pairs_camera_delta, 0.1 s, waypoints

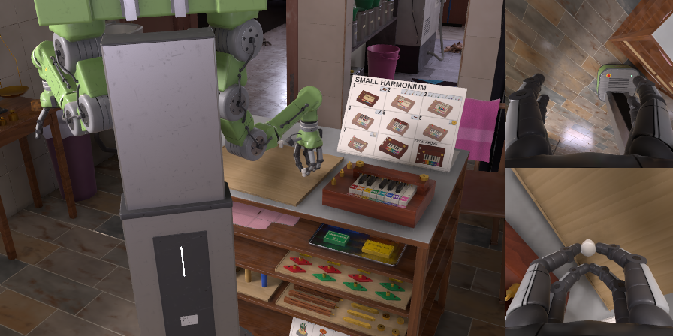R 194 2 1934, 4 89 45, -55 -36 76, 16, tips 18 -17 146, 18 16 146, -18 5 146, -18 -5 146. L -624 -121 1848, 3 89 45, 99 -10 13, 126, tips 18 74 147, 18 -74 147, -18 -74 147, -18 74 147. Base. Camera 1715, -4 -89 -45

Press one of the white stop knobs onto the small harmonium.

R: position x=+31 y=-27 z=-72 rotation rx=-0.5 ry=-16.3 rz=-8.2 grip=-14 thumb thumb_x=+0 thumb_y=+10 thumb_z=-4 index index_x=+0 index_y=-15 index_z=-6 middle middle_x=+0 middle_y=-17 middle_z=-8 ring ring_x=+0 ring_y=+17 ring_z=-9 | L: position x=+0 y=+0 z=+0 rotation rx=+0.1 ry=+0.0 rz=+0.0 | base forward=+0 left=+1 turn_left=+0.0
